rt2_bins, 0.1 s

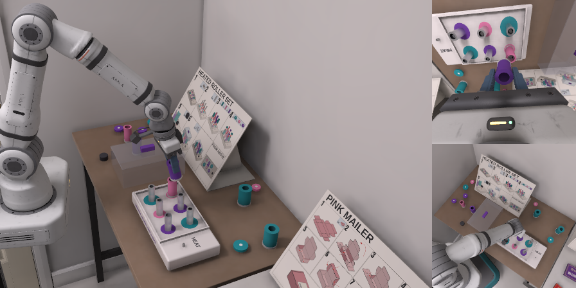R 502 -37 184, 20 6 -98, -26 96 1, 37. Base. Camera 349 -1252 1085, 19 81 -56, 98 -19 5

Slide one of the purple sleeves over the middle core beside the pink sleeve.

0 129 117 125 129 126 128 193 128 128 128
